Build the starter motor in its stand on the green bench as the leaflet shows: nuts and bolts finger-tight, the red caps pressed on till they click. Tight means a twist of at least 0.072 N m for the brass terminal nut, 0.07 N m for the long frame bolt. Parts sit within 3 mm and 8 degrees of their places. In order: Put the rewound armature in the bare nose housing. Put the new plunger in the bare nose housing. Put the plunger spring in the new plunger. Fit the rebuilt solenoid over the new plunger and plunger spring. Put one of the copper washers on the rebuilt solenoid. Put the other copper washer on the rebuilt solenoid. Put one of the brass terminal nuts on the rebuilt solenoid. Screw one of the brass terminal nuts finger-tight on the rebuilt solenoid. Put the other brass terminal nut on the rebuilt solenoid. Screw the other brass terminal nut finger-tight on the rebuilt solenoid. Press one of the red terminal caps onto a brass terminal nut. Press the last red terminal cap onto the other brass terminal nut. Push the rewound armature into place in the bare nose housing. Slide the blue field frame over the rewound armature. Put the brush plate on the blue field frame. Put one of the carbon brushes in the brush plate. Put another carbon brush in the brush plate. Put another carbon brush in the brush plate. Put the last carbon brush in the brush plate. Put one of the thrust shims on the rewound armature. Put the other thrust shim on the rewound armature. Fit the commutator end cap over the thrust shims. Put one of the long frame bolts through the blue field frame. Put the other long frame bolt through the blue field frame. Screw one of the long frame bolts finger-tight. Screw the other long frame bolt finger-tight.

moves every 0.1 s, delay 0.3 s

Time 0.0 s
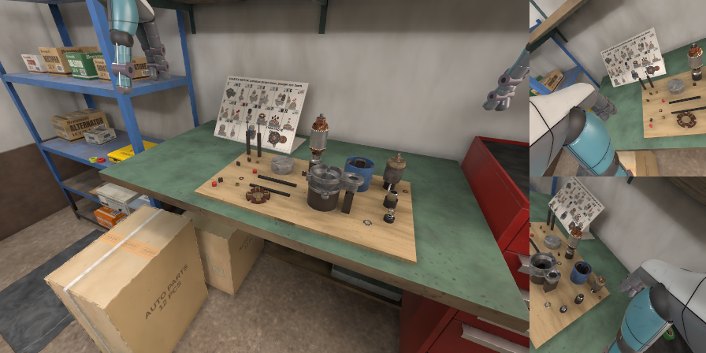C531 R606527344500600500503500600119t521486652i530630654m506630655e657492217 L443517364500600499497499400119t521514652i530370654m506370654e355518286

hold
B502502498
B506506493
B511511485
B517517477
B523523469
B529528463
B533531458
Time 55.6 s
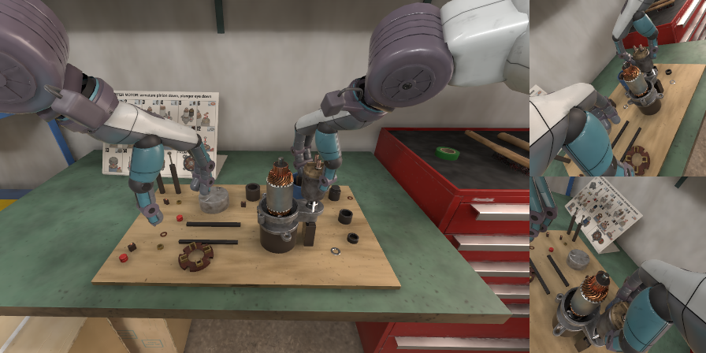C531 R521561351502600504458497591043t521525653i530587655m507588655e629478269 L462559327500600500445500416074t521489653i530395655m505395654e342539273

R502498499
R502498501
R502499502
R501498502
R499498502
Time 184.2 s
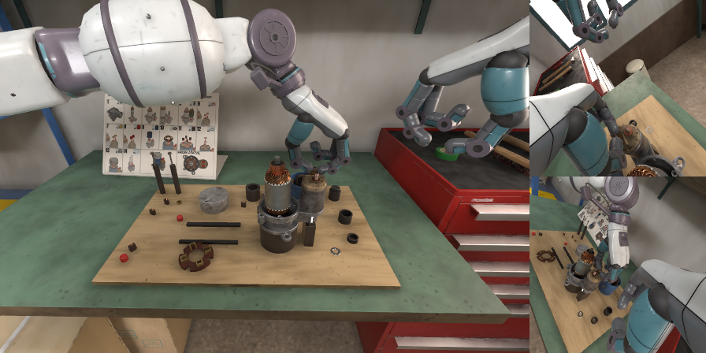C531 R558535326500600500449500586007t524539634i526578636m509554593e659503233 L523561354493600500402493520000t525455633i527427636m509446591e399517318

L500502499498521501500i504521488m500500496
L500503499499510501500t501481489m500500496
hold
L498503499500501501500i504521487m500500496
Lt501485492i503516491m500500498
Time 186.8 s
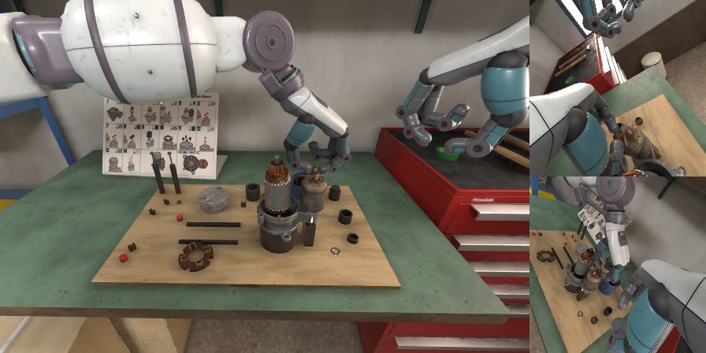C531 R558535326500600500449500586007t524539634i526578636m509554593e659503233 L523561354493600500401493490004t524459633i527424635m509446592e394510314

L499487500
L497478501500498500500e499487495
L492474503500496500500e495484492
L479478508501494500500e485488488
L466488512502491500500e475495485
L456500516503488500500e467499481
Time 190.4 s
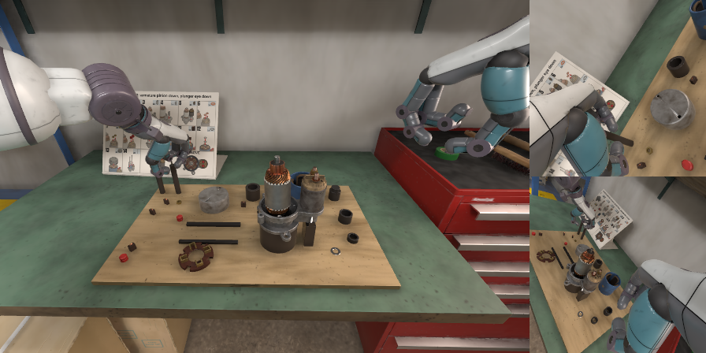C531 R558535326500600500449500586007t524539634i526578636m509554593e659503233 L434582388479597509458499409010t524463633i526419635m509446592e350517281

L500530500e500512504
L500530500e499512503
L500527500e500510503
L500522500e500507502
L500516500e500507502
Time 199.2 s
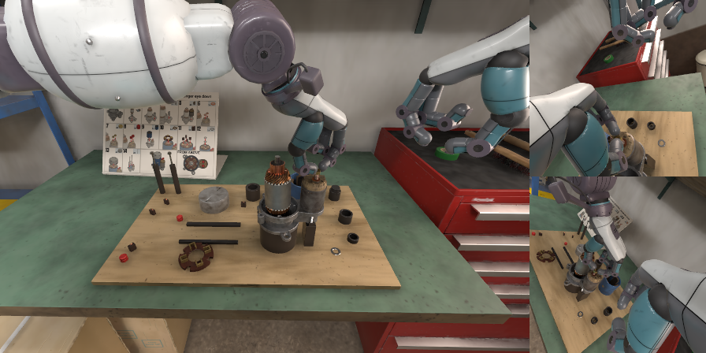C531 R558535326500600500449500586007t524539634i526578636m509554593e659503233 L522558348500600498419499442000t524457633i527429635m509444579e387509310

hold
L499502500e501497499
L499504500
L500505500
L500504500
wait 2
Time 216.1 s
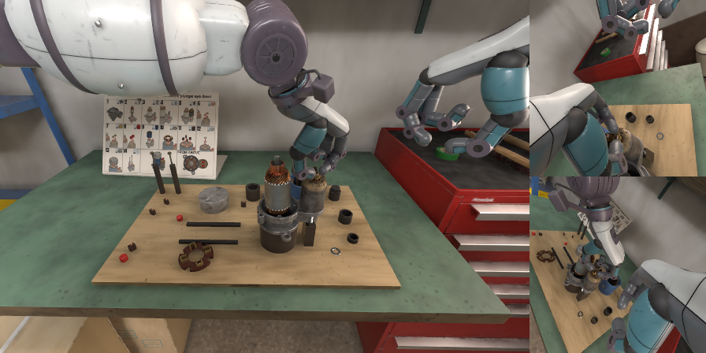C531 R558535326500600500449500586007t524539634i526578636m509554593e659503232 L522560347493600499419494441004t524459633i527424635m509446589e391498308

L500501500500506500500
L500501500499519500500t500496500i501505500
L500501500497532500500t500497500i500500499
L500501501497539500500t500499499i500503498e504536515
L501502501497541500500t501496497i501506496m500500496
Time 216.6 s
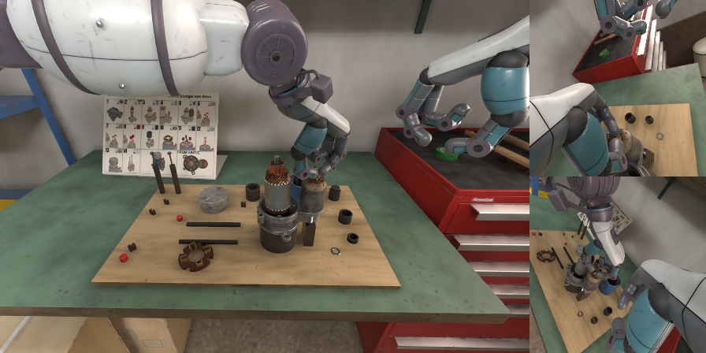C531 R558535326500600500449500586007t524539634i526578636m509554593e659503233 L522560347493600500416494446000t524455633i527427636m509446592e391501309

L502501500496543500500t501494496i502509496e520533519
L502501500496545501500m500500496
L502501499496546501500m500500496
L503502499496544501500t501492496m500500496e541521520
L502502499497531501500m500500496
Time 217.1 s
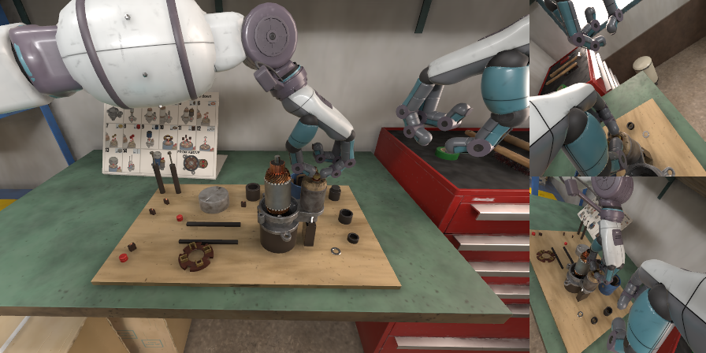C531 R558535326500600500449500586007t524539634i526578636m509554593e659503233 L523560347493600500401493514000t524456633i527428635m509445589e397518317

L501501499498514501500m500500496
L500501499
Lm500500496
L500501499500500501500t502493497i501507497
L500501499500499501500t501497499i500503499m500499500
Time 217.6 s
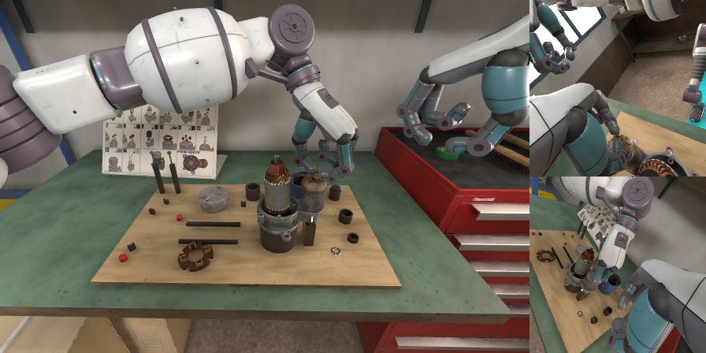C531 R558535326500600500449500586007t524539634i526578636m509554593e659503232 L523560347494600500422495562000t524456633i528428635m509445583e408525323

L500501500500497501500t500501500i500499500m500500502
L499501500501484500500
L499501500502469500500t500501500i500498500e472487488
L497500500503459500500t500501500i500498500
L497499500504456499500t500502500i500498500e465470479
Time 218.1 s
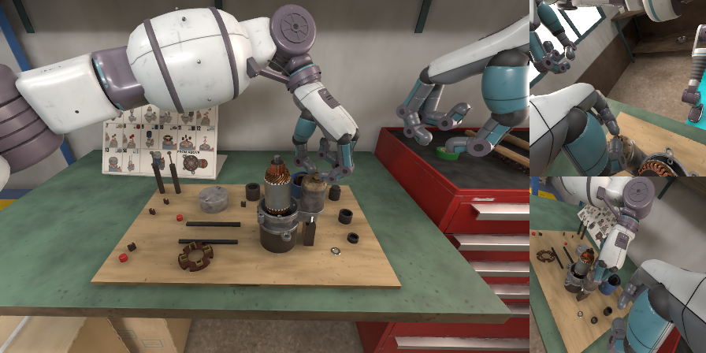C531 R558535326500600500449500586007t524539634i526578636m509554593e659503232 L523560347492600499420494559000t524457633i528428635m509445581e407524322

L498498500504455499500
L499498500504457499500t500501500
L499499500504458499500e486461480
L499499500504459499500
L499498499504466498500e500464485
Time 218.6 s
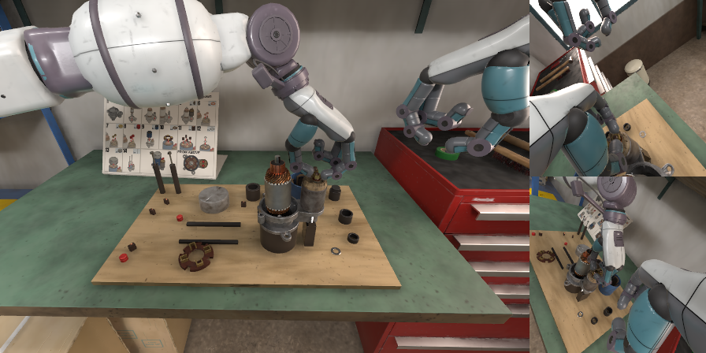C531 R559535326500600500449500586007t524539634i526578636m509554593e660503233 L522560347491600499401491491003t523459633i528425635m509445582e393510313

L500499499503481499500i499499500m500500504
L500499500501493499500m500500507
Lt501500500m500500507
Lm500500506
Lm500500504
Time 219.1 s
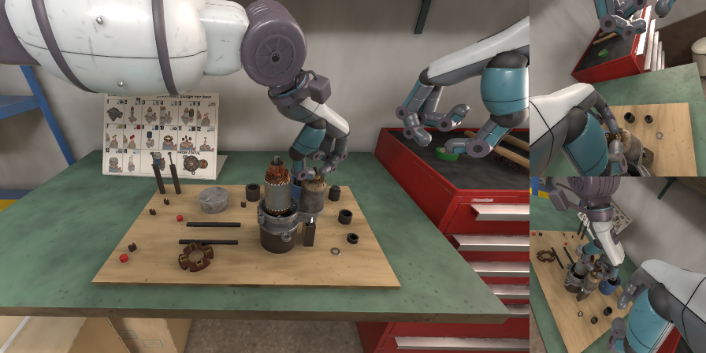C531 R558535327500600500449500586007t524539634i526578636m509554593e659504233 L522560347493600499419494442003t523459633i527425635m509445584e392497308

Lt500499500i500501500m499500503
L500500500501501500500t500495500i500504500
L500500500500504500500i501505500m500500501
L500501500499515501500i501505500
L500501500498528501500t500497501i500500499
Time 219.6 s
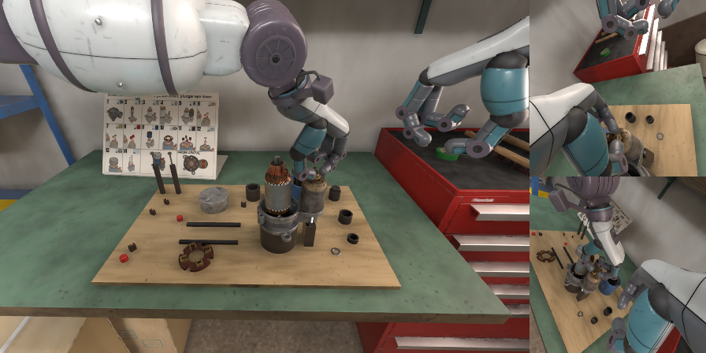C531 R558535327500600500449500586007t524539634i526578636m509554593e659503233 L522560347493600499419494442003t524459633i527425635m508446592e391497308

L501502501497537500500t500500499i500503498
L501501501496541500500t501497498i501506497m500500497e507538517
L501501500496543500500t501494496i502509496m500501496
L502501500496544500500e525532520
L502502499496545500500t501491496m500500496
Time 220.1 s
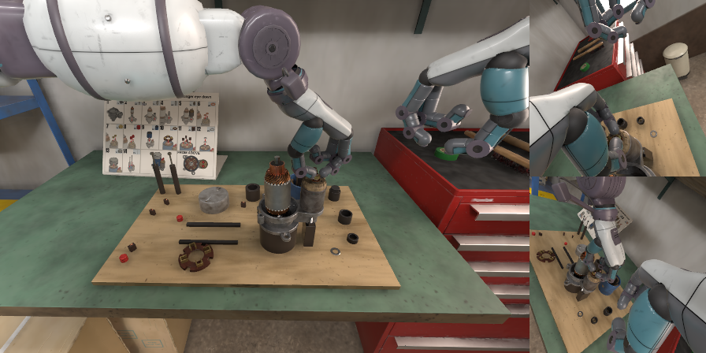C531 R559535327500600500449500586007t524539634i526578636m509554593e659503233 L522560347493600500402493479000t524455633i527427635m509446593e392510313

L502502499496546501500m500500496
L502502499497536501500m500500496e535515516
L502502500498519501500m500500496
hold
Li501508497m500500496
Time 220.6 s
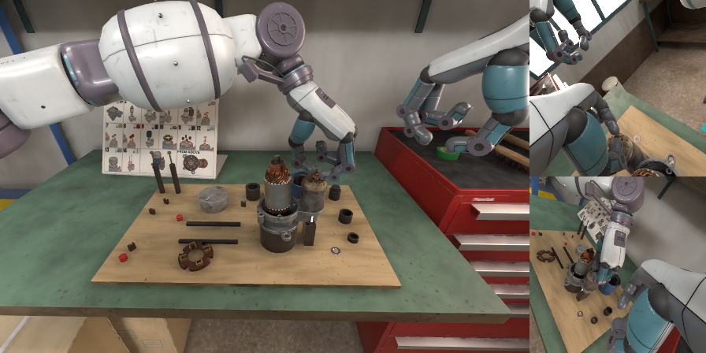C531 R558535326500600500449500586007t524539634i526578636m509554593e659503232 L523559347494600500416495554000t524456633i528428635m509446586e407524322

hold
Lm500499497
Lt501496498i500504498m500499500
L500502499500498501500t500499500i500499500m500500502
L499502500501488501500t500501500
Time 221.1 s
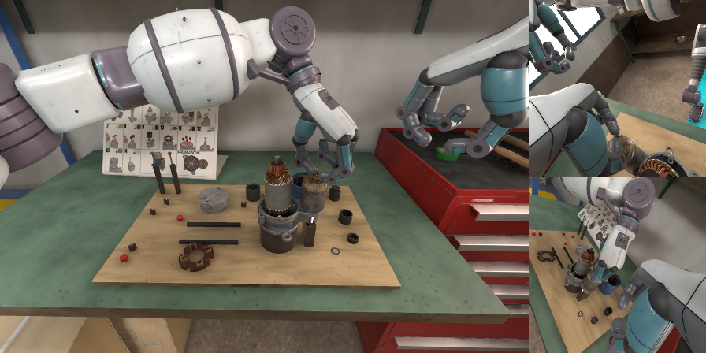C531 R558535326500600500449500586007t524539634i526578636m509554593e659503233 L523560347493600500422495562000t524456633i528428635m509446580e409524323

L499501500502473501500i500498500
L498501500503461500500t500501500e466482484
L497499500503456499500t500502500i500498500e463472479
L497498500504455499500t501502500i500498500
L498498500504457499500e476463478
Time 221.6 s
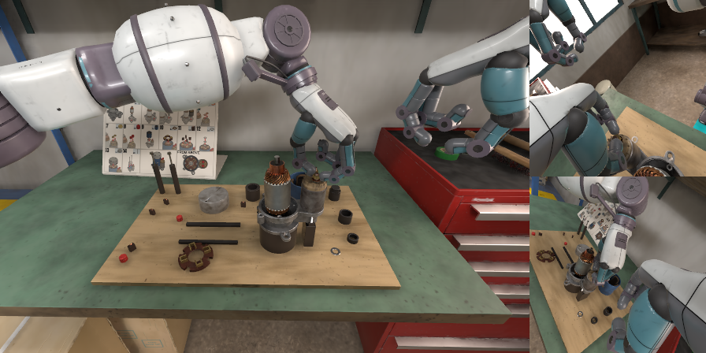C531 R559535326500600500449500586007t524539634i526578636m509554593e659503232 L523561347491600499406492534001t523457633i527427635m509446582e401520319

L499499500504458499500t500501500
L499499500503459498500e492458480
L499499499503462498500
L499499499503475499500m500500504
Lm500500507
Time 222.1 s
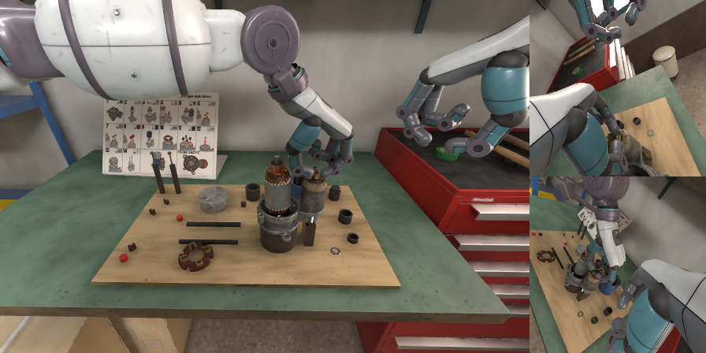C531 R559535326500600500449500586007t524539634i526578636m509554593e659503232 L522560347492600498408492461003t524459633i527425635m509446582e391502309

Li499500500m500500508
Lm500500506
hold
Lm500500502
Lt500496500i500503500
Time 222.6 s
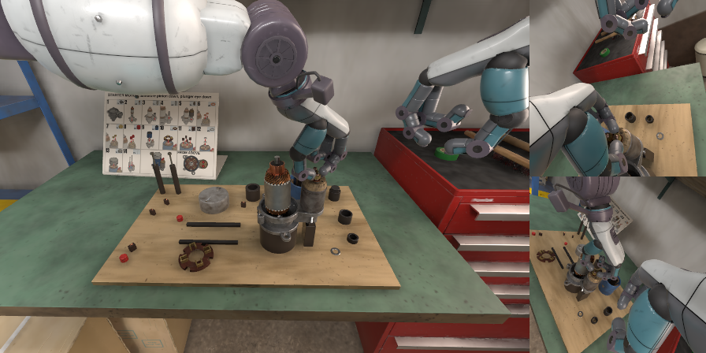C531 R558535326500600500449500586007t524539634i526578636m509554593e659503232 L522560347493600499419494442003t524459633i527425635m509446591e392495307

L500500500500502500500t501495500i501505500
L500500501499511500500t500495500i500502500
L500501500498525500500t500496500i500499500
L500502501497535500500t500501499i500502499e500534514
L501502501497540500500t501499498i501506498m500500499
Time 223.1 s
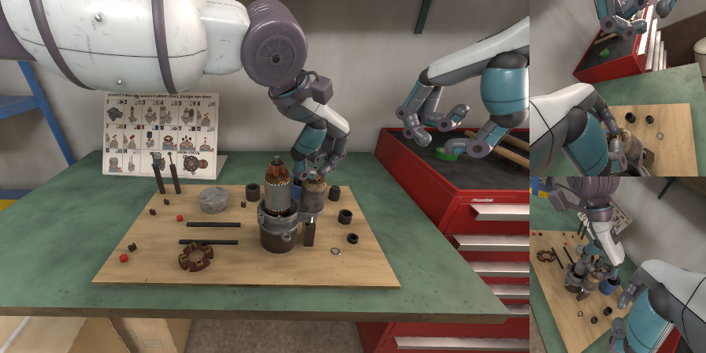C531 R558535327500600500449500586007t524539634i526578636m509554593e659503233 L522560347493600500416494446000t524455633i527427636m509446592e391497308

L502501501497542500500t501496497i502509496m500501496
L502501500496544500500i501507497e521538521
L502502499496545501500t501493497i501507497m500500496
L502502499496545501500t501492497m500500496e538526521
L502502499496540501500t501492496i501508496m500500496
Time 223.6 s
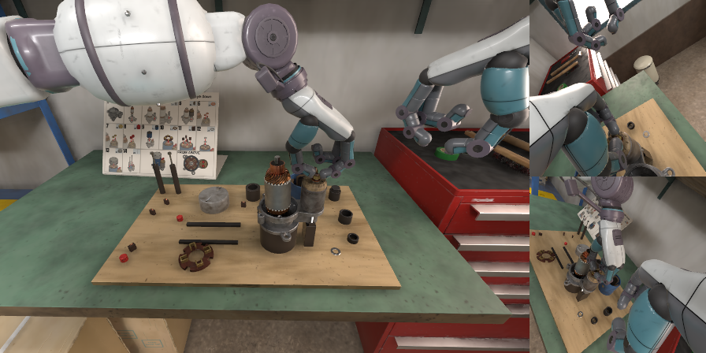C531 R558535326500600500449500586007t524539634i526578636m509554593e659503233 L523560347493600500401493513000t524456633i527428635m509447589e395515316

L501502499497525501500m500500496
hold
L500501499m500500496
hold
hold
